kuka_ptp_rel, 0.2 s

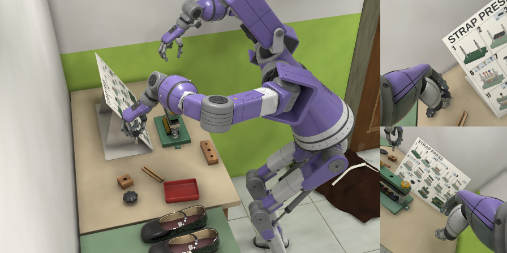R joints 147 82 -101 118 89 -66 19, 482 -299 222, 0 0 -100, 94 34 0, 43, tips 15 18 124, 24 76 125, 6 76 126, -10 41 66. L joints 139 46 -107 105 65 -74 79, 593 188 175, 0 0 -100, -97 -26 0, 19, tips 15 -28 124, 24 -62 125, 6 -63 125, -10 -42 57. Torso joints 366. Base. Camera 335 1490 1155, 4 -80 -59, -100 -2 -3

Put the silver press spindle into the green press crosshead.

R: GRIP(43.4)
L: PTP_REL {A1 0.76, A2 -4.04, A3 2.25, A4 3.34, A5 1.04, A6 -4.91, A7 5.73}
L: GRIP(4.8)
L: SET_ring({ring_x 0.0, ring_y -1.0, ring_z -0.5})
